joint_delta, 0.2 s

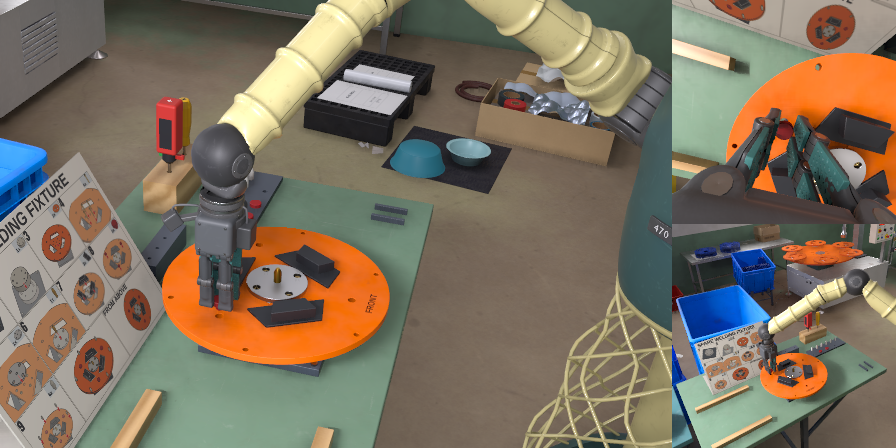R joints 127 12 20 76 -28 -56 59, 902 -197 133, 0 0 -100, -65 -76 0, 20. Torso joints 578. Base. Camera 1308 813 911, -44 -74 -51, -88 46 9

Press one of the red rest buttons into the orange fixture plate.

R497500499501500505500480 B500500500
